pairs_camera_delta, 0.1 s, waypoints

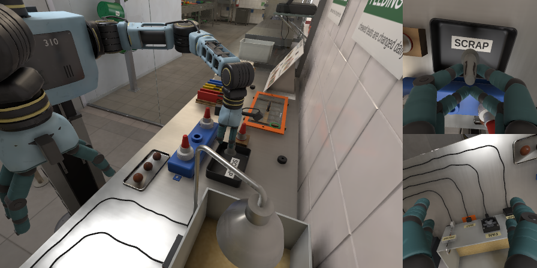R -220 88 320, -5 80 60, 61 -45 65, 112, tips 19 -66 131, 19 66 131, -19 66 131, -19 -66 131. L 83 22 651, -5 80 60, -29 56 -78, 14, tips 19 15 130, 19 -15 131, -19 -7 127, -19 7 128. Camera 515, 5 -80 -60

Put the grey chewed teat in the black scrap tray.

R: position x=-1 y=+0 z=+0 | L: position x=-2 y=+34 z=+25 rotation rx=+0.1 ry=-0.1 rz=-0.1 grip=-14 thumb thumb_x=+0 thumb_y=-7 thumb_z=-3 index index_x=+0 index_y=+11 index_z=-4 middle middle_x=+0 middle_y=+1 middle_z=-2 ring ring_x=+0 ring_y=-1 ring_z=-2
